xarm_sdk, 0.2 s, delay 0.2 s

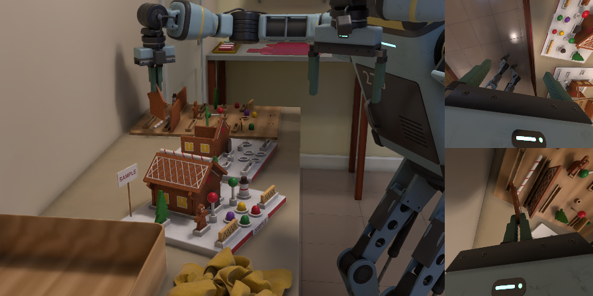R 621 -405 145, 0 0 -100, -98 -21 0, 6. L 401 272 265, 0 0 -100, 64 -77 0, 110. Base. Camera 920 1105 501, -30 -89 -34, -95 32 -1
right.set_servo_cartesian([621.1, -405.1, 145.1, -179.8, -0.1, -77.7])
right.set_gripper_position(49)
left.set_servo_cartesian([400.8, 271.5, 264.9, 179.8, 0.0, 39.7])
left.set_gripper_position(850)
base.move(0.0, 0.0, 0.0)

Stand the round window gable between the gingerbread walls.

right.set_servo_cartesian([612.9, -346.1, 159.5, -180.0, 0.2, -38.5])
right.set_gripper_position(60)
left.set_servo_cartesian([400.8, 271.4, 264.9, 179.8, 0.0, 39.7])
